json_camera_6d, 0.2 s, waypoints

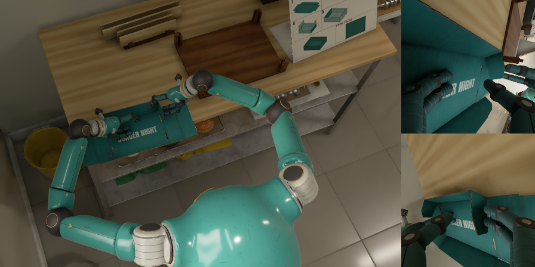R -152 -94 1780, -68 37 63, 72 21 66, 50, tips 0 -34 146, 12 33 147, -12 33 147. L -247 -31 1769, 62 -8 78, 60 -59 -54, 49, tips 0 34 146, 12 -33 147, -12 -32 147. Base. Camera 1642, 7 -42 -90
{"right": {"position": [-0.152, -0.094, 1.780], "rotation": [-0.109, -0.907, 0.406, 0.721, 0.209, 0.660], "gripper": 0.050, "thumb": [0.000, -0.034, 0.146], "index": [0.012, 0.033, 0.147], "middle": [-0.012, 0.033, 0.147]}, "left": {"position": [-0.247, -0.031, 1.769], "rotation": [-0.502, -0.804, 0.319, 0.601, -0.590, -0.539], "gripper": 0.049, "thumb": [0.000, 0.034, 0.146], "index": [0.012, -0.033, 0.147], "middle": [-0.012, -0.032, 0.147]}, "base": [0.000, 0.000, 0.000]}

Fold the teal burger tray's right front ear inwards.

{"right": {"position": [-0.123, -0.091, 1.772], "rotation": [-0.111, -0.906, 0.407, 0.721, 0.208, 0.660], "gripper": 0.049, "thumb": [0.000, -0.034, 0.146], "index": [0.012, 0.033, 0.147], "middle": [-0.012, 0.033, 0.147]}, "left": {"position": [-0.248, -0.027, 1.774], "rotation": [-0.502, -0.801, 0.326, 0.595, -0.593, -0.542], "gripper": 0.058, "thumb": [0.000, 0.034, 0.146], "index": [0.012, -0.039, 0.147], "middle": [-0.012, -0.042, 0.147]}, "base": [0.000, 0.000, 0.000]}
